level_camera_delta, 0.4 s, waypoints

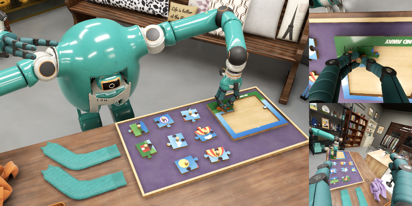R -323 434 752, 98 12 -13, -8 -36 -93, 126, tips 0 -75 146, 12 74 147, -12 74 147. L 284 834 956, -5 100 -2, 95 5 29, 2, tips 0 10 146, 12 -10 147, -12 -9 147. Base. Camera 873, -1 65 76, 100 2 0

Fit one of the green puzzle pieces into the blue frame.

R500500500500500500500 L500500500500500500519t500511500i500490499m500489500 B500500500
